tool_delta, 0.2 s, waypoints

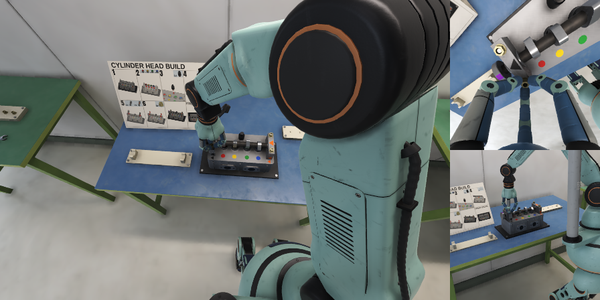R -49 573 345, 1 100 -1, 37 -1 -93, 12, tips 0 -14 146, 12 7 146, -12 7 147. Base. Camera 736, 0 87 49, 100 0 0

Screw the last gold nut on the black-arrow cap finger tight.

R500500500500500532488t500503500i497498500m501500499
